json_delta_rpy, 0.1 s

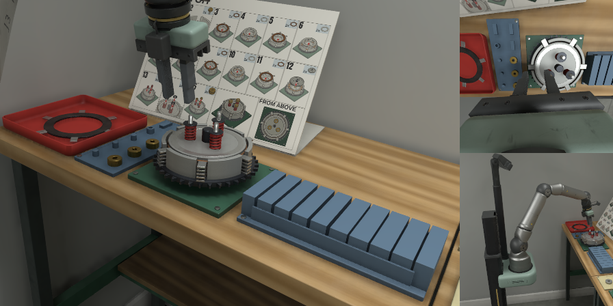R 589 239 133, 20 0 -98, 7 -100 2, 32. Camera 23 -224 372, 77 48 -43, 55 -83 7

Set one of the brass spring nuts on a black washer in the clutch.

{"arm": {"position": {"x": 4.8, "y": 17.4, "z": -9.2}, "rotation": {"roll": 0.1, "pitch": 1.9, "yaw": 1.8}}}
